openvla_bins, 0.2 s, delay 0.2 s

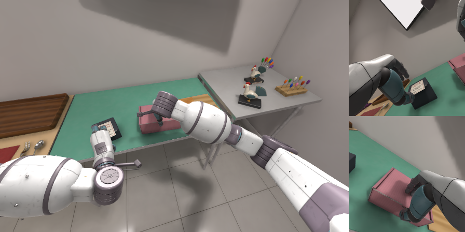R -81 11 732, -2 63 78, -18 -77 61, 57, tips 21 19 153, 30 97 154, 5 97 154. L -308 103 594, -39 4 92, 37 92 11, 50, tips 22 -22 153, 30 -93 155, 6 -93 155. Base. Head -8 46. Camera 636, 0 -70 -72

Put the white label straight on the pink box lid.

128 128 128 128 128 128 122 128 128 128 128 128 128 128 128 128 131 138 132 145 121 136 108 128 128 128 128 128 128 128 128 128 128 128 128 128 128
